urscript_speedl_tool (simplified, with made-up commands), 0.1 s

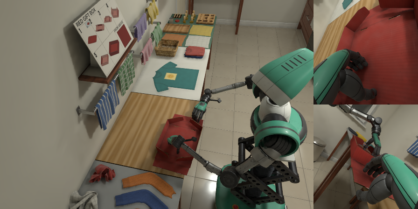R 240 1295 1199, -28 82 -49, -41 -57 -72, 48, tips 15 16 125, 21 78 126, 4 78 125, -12 79 122, -27 81 109. L 57 1286 952, -1 100 0, 19 0 -98, 60, tips 15 -9 124, 21 -83 125, 4 -84 125, -12 -85 122, -26 -83 111. Base. Camera 1303, -4 68 73, 100 6 0

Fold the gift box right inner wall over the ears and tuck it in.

right: speedl(in_tool([0.010, 0.051, 0.033, 0.00, 0.00, 0.00]), a=5)
right: rq_move(127)
right: set_thumb([0.000, 0.000, 0.000])
right: set_index([0.000, 0.000, 0.000])
right: set_middle([0.000, 0.000, 0.000])
right: set_ring([0.000, 0.000, 0.000])
right: set_little([0.000, 0.000, 0.000])
left: speedl(in_tool([0.000, 0.000, 0.000, 0.00, 0.00, 0.00]), a=5)
left: rq_move(91)
left: set_thumb([0.000, 0.000, 0.000])
left: set_index([0.000, 0.000, 0.000])
left: set_middle([0.000, 0.000, 0.000])
left: set_ring([0.000, 0.000, 0.000])
left: set_little([0.000, 0.000, 0.000])
set_base([0.000, 0.000, 0.00])
